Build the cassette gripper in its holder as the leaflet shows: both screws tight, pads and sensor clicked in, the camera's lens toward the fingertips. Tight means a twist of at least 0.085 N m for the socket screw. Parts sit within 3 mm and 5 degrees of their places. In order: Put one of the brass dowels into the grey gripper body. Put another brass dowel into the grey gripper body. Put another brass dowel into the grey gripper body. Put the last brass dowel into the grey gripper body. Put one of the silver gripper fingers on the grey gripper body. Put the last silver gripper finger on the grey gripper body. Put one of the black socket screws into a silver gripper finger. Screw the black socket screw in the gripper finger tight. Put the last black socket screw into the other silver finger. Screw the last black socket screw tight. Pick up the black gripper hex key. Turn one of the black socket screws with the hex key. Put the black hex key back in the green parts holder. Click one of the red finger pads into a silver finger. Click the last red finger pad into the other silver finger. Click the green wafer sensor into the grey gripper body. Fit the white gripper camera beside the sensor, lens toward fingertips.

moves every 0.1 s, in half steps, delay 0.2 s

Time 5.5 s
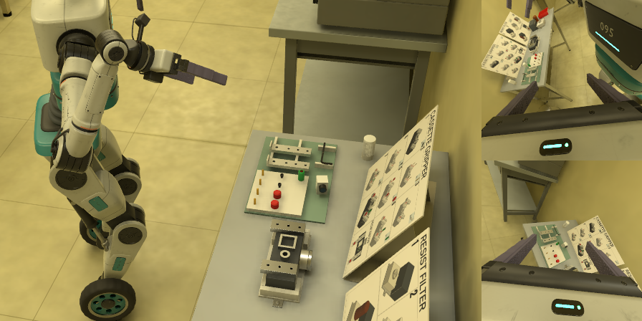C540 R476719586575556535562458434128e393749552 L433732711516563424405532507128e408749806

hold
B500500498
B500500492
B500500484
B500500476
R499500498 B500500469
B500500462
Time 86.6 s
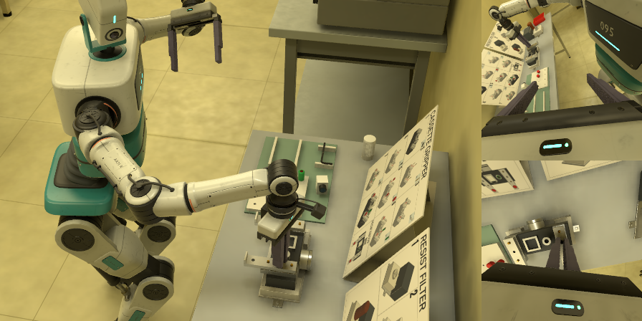C540 R517792502500600500429500430008e445743505 L463748647505563423407532520128e451765744

R502500499498612501500
R502500499498612501500
R500500500500612500500
R500500500500612500500
R500500500500612500500e497496499
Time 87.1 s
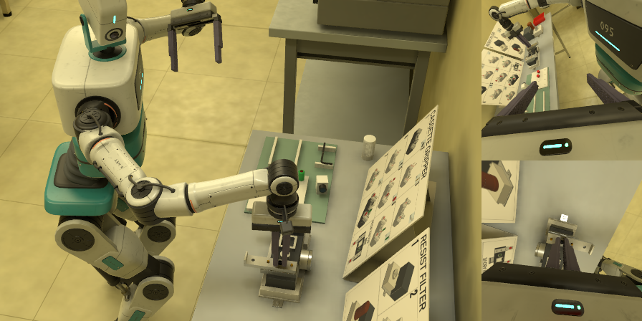C540 R517792502500600500405500530008e445744505 L463748647505563423407532520128e451765744

R500500500500606500500
R500500500500576500500
R500500500500542500500
R500500500500518500500
hold
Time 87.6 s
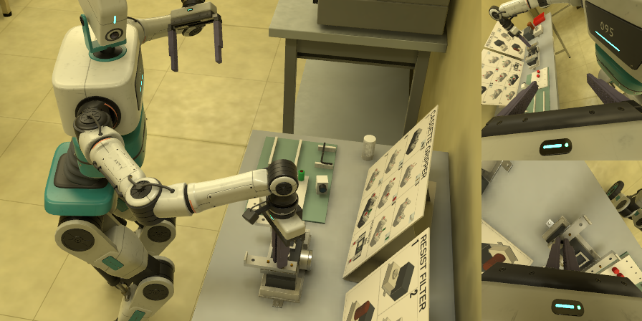C540 R517792502500600500463500593008e445744505 L463748647505563423407532520128e451765744

hold
hold
R500500500500498500514
R500500500500500500506
hold
hold
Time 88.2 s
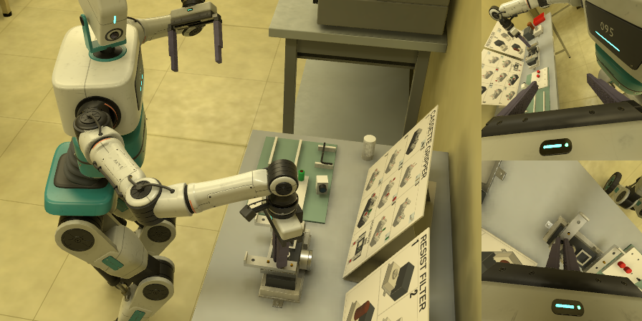C540 R517792502500600500467500594008e445744505 L463748647505563423407532520128e451765744

hold
hold
R500500500500492500500
R500500500500452500500
R500500500500410500500
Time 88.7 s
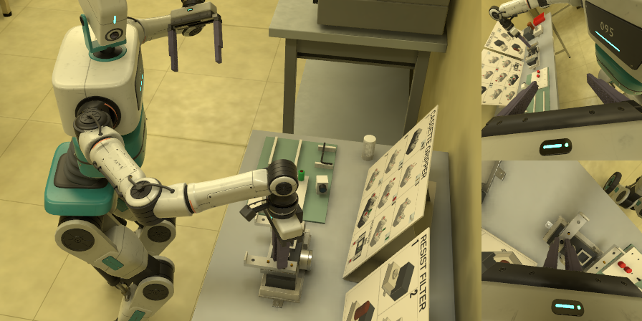C540 R517792502500600500466500594014e445744505 L463748647505563423407532520128e451765744

R500500500500392500500
R500500500500388500500
R500500500500388500500
R500500500499388498500
R500500500499388498500
